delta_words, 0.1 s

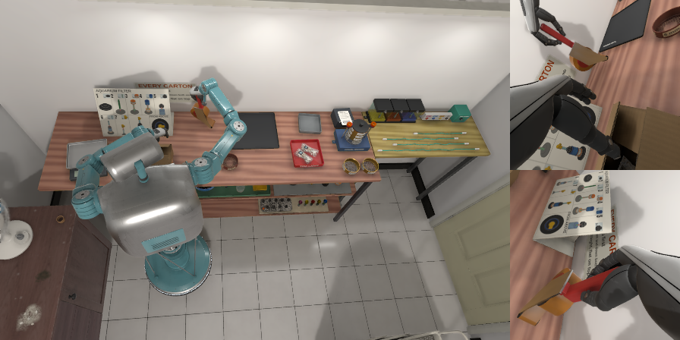R -180 1461 1269, 17 96 21, -89 6 44, 17, tips 17 30 124, 22 61 125, 5 63 124. L -380 1536 1013, -9 99 6, -54 0 -84, 91, tips 15 6 125, 21 -100 126, 4 -100 125. Base. Camera 1734, 8 87 49, 100 -10 0

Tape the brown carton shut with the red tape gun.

R left 2 up 2 near 2 tipaway 0 close 15t500525491i499485494m500490495 L left 2 near 1 tipaway 0 open 1t500500500i500500500m500500500 B500533471
